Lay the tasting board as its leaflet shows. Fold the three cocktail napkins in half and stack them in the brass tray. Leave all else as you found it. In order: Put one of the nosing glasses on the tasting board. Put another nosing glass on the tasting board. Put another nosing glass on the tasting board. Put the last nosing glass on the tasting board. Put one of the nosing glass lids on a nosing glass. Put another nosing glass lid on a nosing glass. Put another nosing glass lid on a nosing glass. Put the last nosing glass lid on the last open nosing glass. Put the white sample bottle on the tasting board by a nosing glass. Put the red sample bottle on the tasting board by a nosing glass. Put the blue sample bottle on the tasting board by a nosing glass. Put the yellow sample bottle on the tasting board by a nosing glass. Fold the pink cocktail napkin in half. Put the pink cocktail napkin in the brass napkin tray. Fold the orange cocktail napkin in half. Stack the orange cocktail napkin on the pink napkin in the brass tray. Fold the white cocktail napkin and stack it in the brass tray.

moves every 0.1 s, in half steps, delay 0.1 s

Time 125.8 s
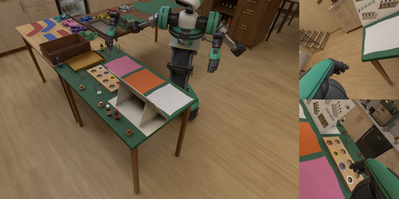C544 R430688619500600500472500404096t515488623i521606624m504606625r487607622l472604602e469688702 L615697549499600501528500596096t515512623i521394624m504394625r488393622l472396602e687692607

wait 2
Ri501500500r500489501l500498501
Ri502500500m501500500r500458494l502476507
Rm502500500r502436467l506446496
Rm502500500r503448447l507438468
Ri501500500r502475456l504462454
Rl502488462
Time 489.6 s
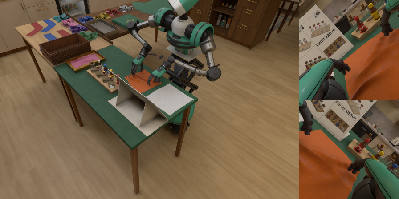C544 R480733583487598486436481426080t514502625i524597625m506597625r490540566l479539559e465683686 L513735548483598488581521554080t514498625i524403625m507403626r490460566l478461559e621703535

R514508513t501493499 L515506514
R514508513t501490498 L515506514t502510498
R513508515t502487498 L518506513t502511498
R513508515t502486498 L518508513t502511498
R515508514t501484498 L518508513t502512498
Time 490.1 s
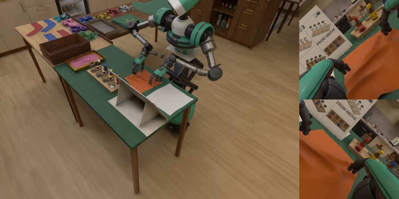C544 R482733586487598486436481426078t515504625i524597625m506597625r490540566l479539559e466684688 L516735551483598488582521554081t515499625i524403625m507403626r490460566l478461559e624702535

R515508514t501484497 L517508515
R514508513t501483497 L517508515t502513498
R513508515t502484497 L517508515t502513497
R515508516 L518508513t502513497
R515508516t501487497 L517508515
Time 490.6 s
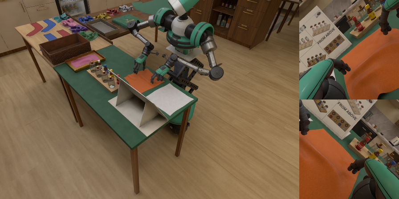C544 R485733588487598486436481426086t515496625i524597625m506597625r490540566l479539559e466684689 L520735554483598488582520554084t515502624i524403625m507403626r490460566l478461559e626702536

R514508513t501489497 L515508514t501512498
R510508511 L514508511t501511498
R509508509 L512508508
Rt501491497
hold
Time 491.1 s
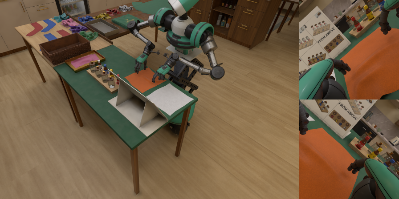C544 R487733590487598486436481426087t515495624i524597625m506597625r490540566l479539559e466684690 L522735556483598488582520554086t515504624i524403625m507403626r490460566l478461559e627702536

Rt501491497 Lt501509497
Rt501492498
R503506504t500505500i500492500m500494500 L504506502t500497500i500507501m500505500
R501502503t500512500i500488500m500488500 L504502502502498501500t500490501i500513501m500511500
R498498499500500500500t500513500i500493500m500488500 L498498499503498499500t500487501i500512500m500511500
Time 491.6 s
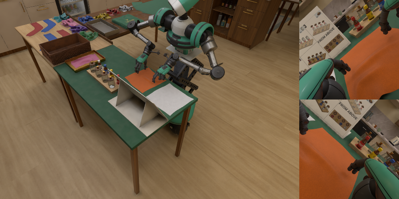C544 R487733591488598486436482426082t515496624i524592625m506594625r490540566l479539559e467684690 L522735556484598489582520554082t515503624i524406626m507406626r490460566l478461559e628702536

R494492495501502498500t500508501i500495500m500495500 L492492494504500497500t500488501i500502500m500503500r500500499
R490488493503504495500 L484488488503502493500t501475498i499509499m500509498r500500497l501500498
R487490494505506494500t500508501i499493501m500497500r500500499 L479490483504502491500t500500499i500501500m500502500r500499500l501500500
R487494494507506495500t500503500i500499500m500498500r499500500 L474494481504502491500t500495499i500505499m500506499
R486496493508506493500t500507500i500496500m500496500 L471496482506504492500t500510500i500497500m500498501r500500502
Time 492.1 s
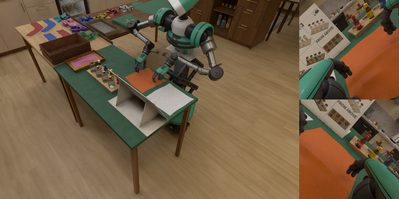C544 R485732590491599490433486427059t515509625i523583625m506585625r490540566l479539559e466683688 L519733554489599492583514555051t515484624i523418625m507417625r490460565l479461558e622702535

R486498493508508493500t500498500i500502500m500501500 L472496480506504492500t500505500m500498500l500500501
R486498493506508492500m500501500 L472498480506504492500i500497500
R486500491506506492500 L472502480504504491500
R486504491508506493500 L474506481504502491500
R489510490507504495500 L479510483503502493500
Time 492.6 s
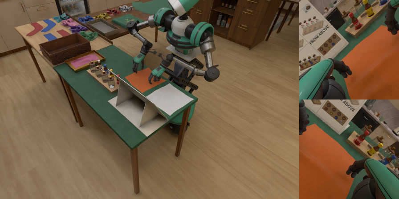C544 R482732588497600497428495431060t515509625i523584626m506585625r490540566l479539559e465683684 L512733549496600498585505552060t515491624i523416625m507415625r490460566l479461560e614703534

R493516492504502495500 L486516487504502495500
R495518496 L493516492
R498514499 L497512496
L498508499
R500502500
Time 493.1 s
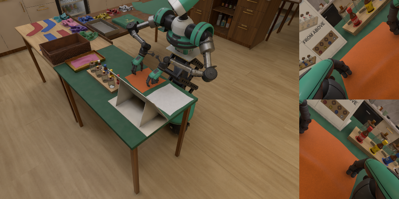C544 R480735587499600500427499432060t515509625i523584626m506585625r490540566l479539559e465684683 L510736546499600500586501551060t515491624i523416625m507415625r490460566l479461560e613704534

hold
hold
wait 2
R500502500 L502502501
R500506500 L500504500
R500508500 L500508500
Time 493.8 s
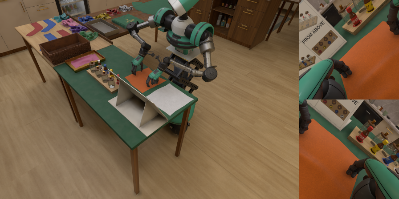C544 R480735586499600499427499432061t514508625i523584626m506585625r490540566l479539559e465684683 L510737546499600500586501552060t515491624i523416625m507415625r490460566l479461560e613704534

R499510502t501501500 L500510500
hold
hold
Lt500500501
Rt501501500 L500508500
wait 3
